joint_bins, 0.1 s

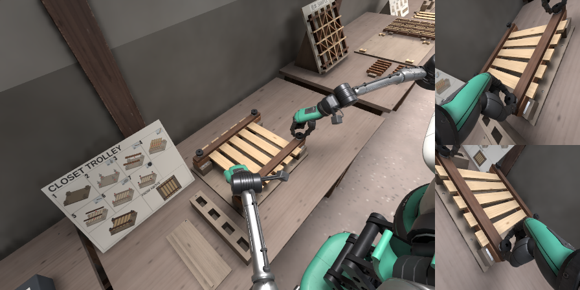R joints 126 56 -105 121 75 -57 45, 526 -106 131, 1 1 -100, 90 44 1, 12, tips 10 28 124, 16 65 125, 6 45 63, -10 43 56, -22 42 51. L joints 134 75 -114 116 94 -53 7, 532 235 130, 1 0 -100, -82 57 -1, 12, tips 19 -29 124, 15 -67 125, 7 -45 63, -10 -42 56, -22 -42 51. Torso joints 139. Base. Camera 277 511 758, 54 -41 -73, -69 -72 -10

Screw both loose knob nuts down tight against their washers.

127 130 129 126 134 132 114 0 124 118 135 126 138 134 128 128 128 128 128 128 128 128 128 129 127 128 131 120 125 143 1 128 138 134 126 118 135 128 128 128 128 128 128 128 128 128 128 128 128 128
